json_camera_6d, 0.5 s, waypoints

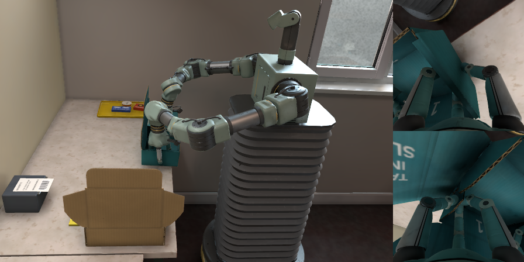R -185 2 1710, -30 83 47, 7 52 -85, 0, tips 0 -8 142, 4 6 142, -5 5 141. L -156 124 1523, 1 86 52, 6 52 -85, 4, tips 0 12 144, 5 -7 140, -5 -8 140. Base. Camera 1627, 8 -89 -46
{"right": {"position": [-0.185, 0.002, 1.710], "rotation": [0.951, 0.220, 0.216, 0.074, 0.515, -0.854], "gripper": 0.000, "thumb": [0.000, -0.008, 0.142], "index": [0.004, 0.006, 0.142], "middle": [-0.005, 0.005, 0.141]}, "left": {"position": [-0.156, 0.124, 1.523], "rotation": [0.998, -0.037, 0.045, 0.058, 0.516, -0.854], "gripper": 0.004, "thumb": [0.000, 0.012, 0.144], "index": [0.005, -0.007, 0.140], "middle": [-0.005, -0.008, 0.140]}, "base": [0.000, 0.000, 0.000]}

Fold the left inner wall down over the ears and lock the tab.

{"right": {"position": [-0.187, -0.004, 1.704], "rotation": [0.955, 0.209, 0.212, 0.075, 0.519, -0.851], "gripper": 0.030, "thumb": [0.000, 0.016, 0.125], "index": [-0.022, -0.013, 0.114], "middle": [0.023, -0.013, 0.113]}, "left": {"position": [-0.155, 0.124, 1.522], "rotation": [0.998, -0.033, 0.047, 0.057, 0.521, -0.852], "gripper": 0.023, "thumb": [0.000, -0.015, 0.126], "index": [-0.020, 0.012, 0.116], "middle": [0.018, 0.010, 0.118]}, "base": [0.000, 0.000, 0.000]}
